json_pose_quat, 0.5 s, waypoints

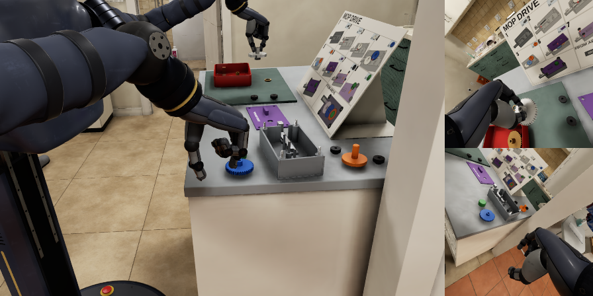R 452 -109 1006, 0 0 -100, 69 72 0, 27, tips 15 17 124, 15 75 125, 6 43 74, -10 41 66, -21 39 59. L 395 631 1043, 0 0 -100, -82 -57 0, 2, tips 16 -34 124, 16 -57 125, 6 -45 63, -10 -43 56, -22 -41 51. Base. Camera 593 -581 1286, -24 86 -45, 97 25 -4
{"right": {"position": [0.452, -0.109, 1.006], "rotation": [0.001, 0.374, 0.928, 0.000], "gripper": 0.027, "thumb": [0.015, 0.017, 0.124], "index": [0.015, 0.075, 0.125], "middle": [0.006, 0.043, 0.074], "ring": [-0.010, 0.041, 0.066], "little": [-0.021, 0.039, 0.059]}, "left": {"position": [0.395, 0.631, 1.043], "rotation": [0.001, 0.885, -0.466, 0.002], "gripper": 0.002, "thumb": [0.016, -0.034, 0.124], "index": [0.016, -0.057, 0.125], "middle": [0.006, -0.045, 0.063], "ring": [-0.010, -0.043, 0.056], "little": [-0.022, -0.041, 0.051]}, "base": [0.000, 0.000, 0.000]}

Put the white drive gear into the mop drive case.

{"right": {"position": [0.452, -0.107, 1.006], "thumb": [0.015, 0.018, 0.124], "middle": [0.006, 0.043, 0.073], "little": [-0.021, 0.038, 0.059]}, "left": {"position": [0.393, 0.633, 1.043], "gripper": 0.000, "thumb": [0.018, -0.046, 0.121], "index": [0.018, -0.046, 0.121], "middle": [0.006, -0.045, 0.062], "ring": [-0.010, -0.044, 0.055], "little": [-0.021, -0.041, 0.051]}, "base": [0.000, 0.000, -0.117]}
